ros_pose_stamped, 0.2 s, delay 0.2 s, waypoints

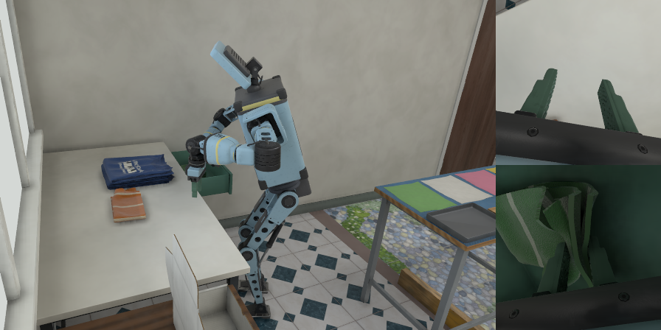R 397 -320 693, 23 -50 -83, -34 76 -55, 23. L 308 442 982, 1 1 -100, 17 99 1, 49. Base. Camera 144 1921 1769, -3 -91 -40, -100 0 6
right_pose: {position: {x: 0.3969, y: -0.3203, z: 0.6930}, orientation: {x: -0.202, y: 0.936, z: -0.281, w: 0.061}}
right_gripper: {position: 0.0229}
left_pose: {position: {x: 0.3078, y: 0.4422, z: 0.9819}, orientation: {x: 0.083, y: 0.997, z: 0.006, w: 0.003}}
left_gripper: {position: 0.0494}
base: {forward: 0.0000, left: 0.0000, turn_left: 0.000}

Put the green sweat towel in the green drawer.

right_pose: {position: {x: 0.3969, y: -0.3190, z: 0.6952}, orientation: {x: -0.209, y: 0.945, z: -0.246, w: 0.053}}
right_gripper: {position: 0.0460}
left_pose: {position: {x: 0.3083, y: 0.4422, z: 0.9818}, orientation: {x: 0.083, y: 0.997, z: 0.006, w: 0.003}}
base: {forward: 0.0001, left: 0.0000, turn_left: 0.001}
